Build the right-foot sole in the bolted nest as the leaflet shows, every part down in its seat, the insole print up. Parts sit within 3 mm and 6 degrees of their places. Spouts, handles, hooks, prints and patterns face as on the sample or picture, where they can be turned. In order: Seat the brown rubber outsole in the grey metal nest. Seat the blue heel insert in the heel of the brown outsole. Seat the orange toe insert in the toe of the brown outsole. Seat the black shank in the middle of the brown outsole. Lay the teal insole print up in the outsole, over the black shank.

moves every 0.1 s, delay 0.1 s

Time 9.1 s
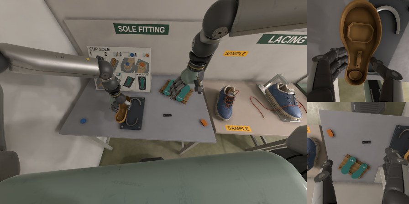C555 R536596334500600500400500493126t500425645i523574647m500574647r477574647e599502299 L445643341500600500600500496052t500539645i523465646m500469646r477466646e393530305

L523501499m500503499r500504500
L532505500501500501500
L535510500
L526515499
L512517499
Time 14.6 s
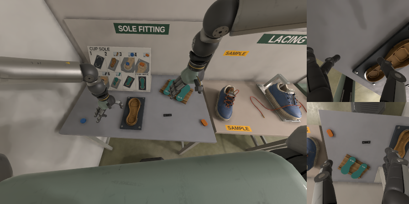C555 R536595334500600500400500493126t500425645i523574647m500574647r477574647e599502299 L426643335501600500576499565089t500557645i523398629m500451646r477398629e377533294

L464499492500469501500t500492500m500512492
L465498493500469500500t500492500m500511488
L464499492500468500500t500491499m500510488
L464499492500469501500t500491495m500510491
L463499492499468501500t500491492m500504495
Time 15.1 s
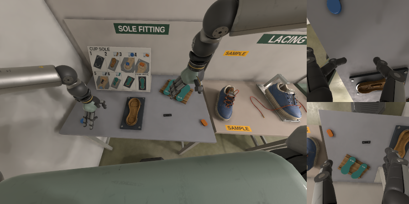C555 R536595334500600500400500493126t500425645i523574647m500574647r477574647e599502299 L406643331500600500524499597060t500546644i523398629m500469632r477398629e364537280

L463500492499469500500t500491489m500503498e486504478
L461501492500469500500t500490487m500503500e486504476
L457503491500470501500t500490490e486506475
L458504491500473501500t500492496m500501500
L467505492500479501500t500499503i500502502m500508497r500502502
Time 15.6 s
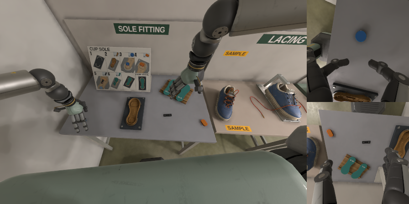C555 R536596334500600500400500493126t500425645i523574647m500574647r477574647e599502299 L383645327500600500468500595040t500531629i523398629m500473631r477398629e357541266

L478504495500487501500t500505503i500500499m500501500r500499500e495510490
L489502498500494501500t500502499
L497500499t500498497m500497501
L501499499500500500500
Lt500497499m500499500
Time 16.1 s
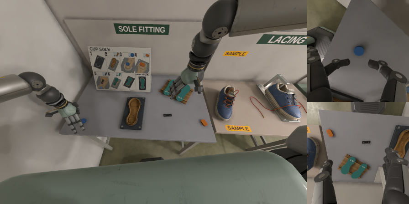C555 R536596334500600500400500493126t500425645i523574647m500574647r477574647e599502299 L377647326500600500456500590040t500532629i523401633m500474630r477398630e355543263

L501500499t500497499
L499508499t500497500
L498517499i500496496
L499522499
L499522499
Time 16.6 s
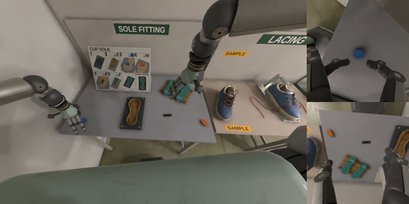C555 R536596334500600500400500493126t500425645i523574647m500574647r477574647e599502299 L376653326500600500457500590037t500528629i523402633m500474630r477398630e356546265

Re499501501 L500518499e502511505
L501513499i500496496e502510504
Le501506502
L501500499
hold
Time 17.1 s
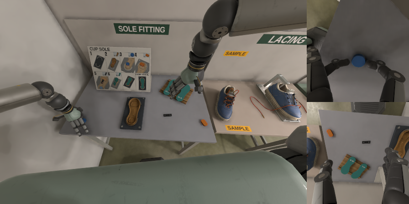C555 R536596334500600500400500493126t500425645i523574647m500574647r477574647e599502299 L376659326500600500457500590036t500528629i523402633m500474630r477398630e356549266

Li500496496
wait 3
Li500496496
hold
hold
Ri500502499r500502499
Ri500510496r500510496
Ri500517491r500517491 Li500496497
Ri500516491r500516491
Ri500516490r500516490
Ri500515489r500515489 Li500496496
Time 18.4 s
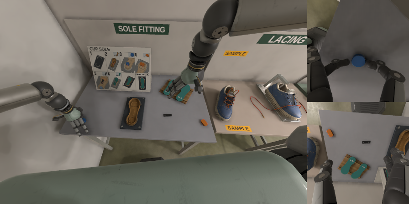C555 R536596334500600500400500493126t500425645i523589639m500574647r477589639e599502299 L376659326500600500457500590036t500528629i523401633m500474630r477398630e356549266

hold
Li500496497
hold
R505504498t500504500m500497500 Lt500496500i500497497m500503500
R511511496500499500500t500507500m500493500 L501499499t500493500m500507500
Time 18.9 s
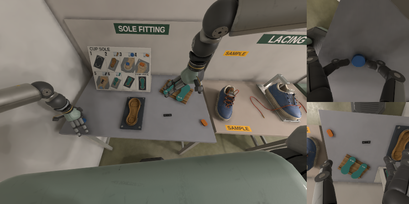C555 R536596334500600500400500493126t500424645i523602629m500574647r477602629e600502299 L376659326500600500457500590036t500528629i523398630m500474630r477398630e356549266

R520520493500497500500t500510500m500490500 L501500499t500490500m500510500
R529530490500496500500t500511500m500490500 Lt500500499m500501499r500499499
R535536488500495500500t500510500m500490500 Lt500499499i500504504m500502499r500502501
R537539487500494500500t500508500m500489500e527524490 Lt500500498i500506505m500503498r500504504
R537540488500493500500t500506499m500489499e529530489 Lt500498499i500506505r500505504
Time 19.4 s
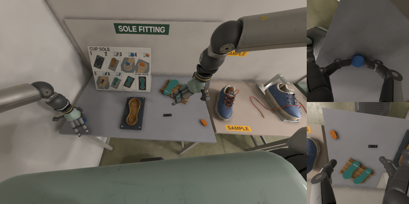C555 R550611329500600500401500486103t500438646i523602629m500559647r477602629e612513295 L376660326500600500457500590027t500524629i523399630m500479630r477401632e356549266

R537540488500493500500t500505499m500489499e531537487 Lt500498499i500506505m500503499r500503503
R537539488501493500500t500506500m500489500e528540484 Li500506505r500503502
R537539487501493500500t500507500m500489500e528540479 Li500506504r500503502
R535538488500493500500t500508500m500489501e524539478 L501495499i500501501m500503499r500502501
R534536489500494500500t500509500m500488500e521534476 L500487499i500499499
